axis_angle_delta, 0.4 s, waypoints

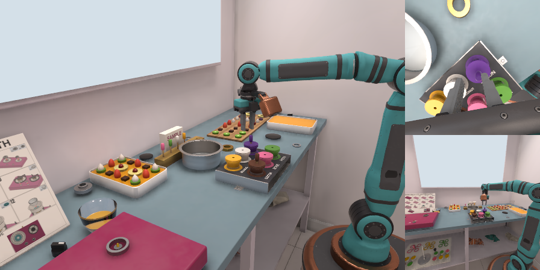R 500 278 155, 0 0 -100, -26 -97 0, 32. Base. Camera -202 1181 524, 69 -64 -33, -68 -73 -2

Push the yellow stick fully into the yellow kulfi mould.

position: 14.2 6.9 1.2; rotation: -0.15 -0.98 -0.11 0.2; gripper: 3.7
base: 0.0 0.0 0.0
